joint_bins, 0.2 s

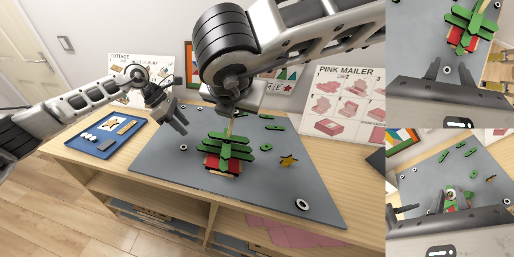R joints 129 21 -104 120 -96 99 122, 419 -104 230, 61 -35 -70, -50 -87 0, 27. L joints 78 34 -70 91 -76 74 -41, 477 34 119, -4 -61 -80, -100 7 0, 44. Torso joints 366. Base. Head 1 39. Camera 125 1 400, 77 1 -63, 1 -100 0

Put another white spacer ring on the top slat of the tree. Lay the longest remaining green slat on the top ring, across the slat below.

127 128 127 129 127 128 130 0 128 128 128 128 128 128 128 102 128 128 128 128 128 128
